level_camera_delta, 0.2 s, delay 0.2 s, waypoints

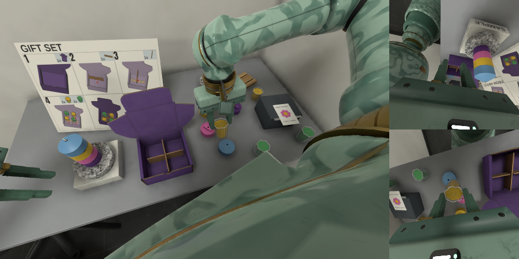R 73 363 254, 14 98 -11, -95 11 -29, 41. L -319 344 79, 48 86 14, -27 -1 96, 30. Base. Camera 518, 0 85 53, 100 0 0

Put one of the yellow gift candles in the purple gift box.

R408508475519499510494 L499501500499499500500 B500500500
